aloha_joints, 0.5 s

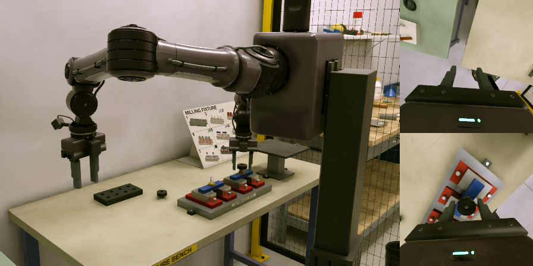R joints 92 72 -127 113 -57 -13 -171, 354 -336 957, 0 0 -100, -88 -47 0, 52. L joints 115 67 -125 98 -77 8 120, 462 391 1109, 0 0 -100, 0 -100 0, 48. Torso joints 905. Base. Camera -318 1093 1500, 51 -83 -25, -85 -53 1
[2.012, 1.162, -2.179, 1.717, -1.348, 0.135, 2.086, 0.44, 1.598, 1.259, -2.211, 1.974, -0.988, -0.219, -2.985, 0.48, 0.905, 0.000, 0.000, 0.000]

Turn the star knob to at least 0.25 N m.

[2.011, 1.161, -2.180, 1.716, -1.347, 0.135, 2.086, 0.44, 1.599, 1.261, -2.210, 1.975, -0.990, -0.217, -3.016, 0.11, 0.905, 0.000, 0.000, 0.000]
